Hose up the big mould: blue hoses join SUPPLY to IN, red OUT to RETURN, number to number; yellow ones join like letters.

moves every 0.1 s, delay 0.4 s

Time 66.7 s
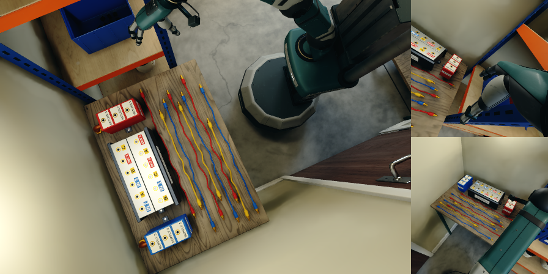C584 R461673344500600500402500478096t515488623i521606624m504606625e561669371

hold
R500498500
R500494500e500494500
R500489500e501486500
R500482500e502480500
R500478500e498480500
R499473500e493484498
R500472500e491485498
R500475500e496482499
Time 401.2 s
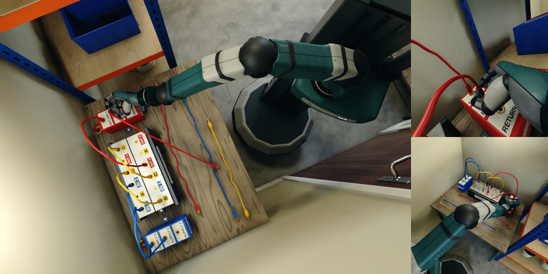C584 R407729298436544437427493568002t518534606i518558608m506546562e530655320

R502503501t503525483i506478483
R504505501i505477482
R504506500
R503506500
hold
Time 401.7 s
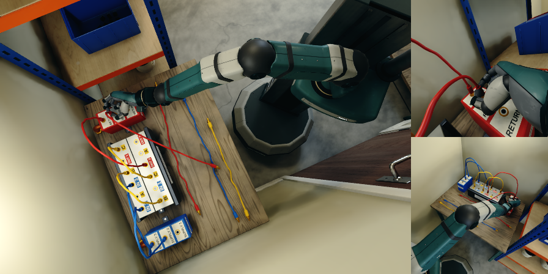C584 R406729298436544437427493568001t519535606i519557607m506545563e529656320

hold
R501506500
hold
hold
R500507500
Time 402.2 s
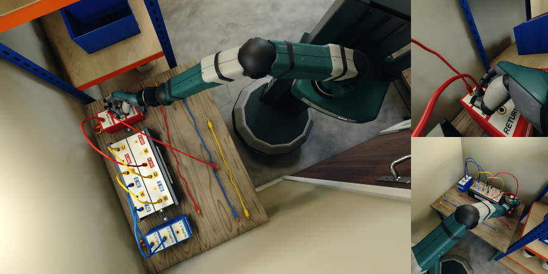C584 R407729298436543437427493568001t520535605i519557608m506545563e530656320

R500508500
R502508500
R503509500
R502510500
R501510500t501523485
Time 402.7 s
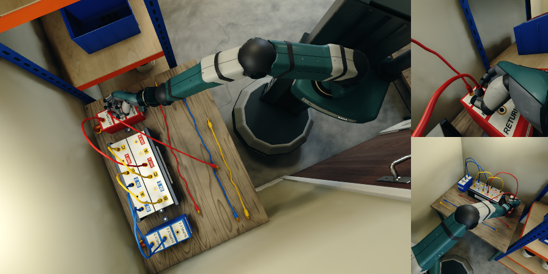C584 R407729298436543437427493568001t520535605i519557607m506545563e529656320

hold
R500509500500500498500
hold
hold
hold
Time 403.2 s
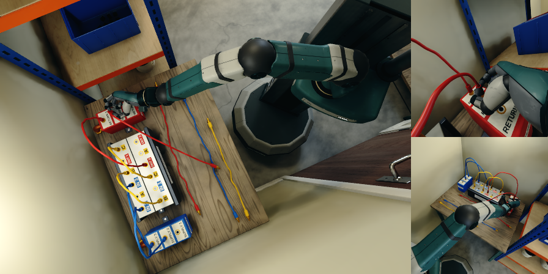C584 R407730298436543437427492568000t520536605i519558608m506545563e529656320

hold
R501506499
R501503499
R501498499
R501493500
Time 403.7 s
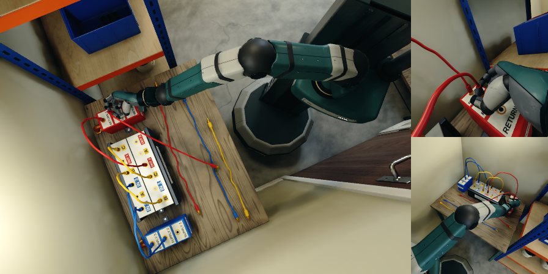C584 R407730298436544437427493568000t520536605i519557607m506545563e529656320

R500492500
Rt501519489i504479484m500500499
Rt501516492i504482487m500501498
Rt500512494i503485490
Rt500509496i502488492
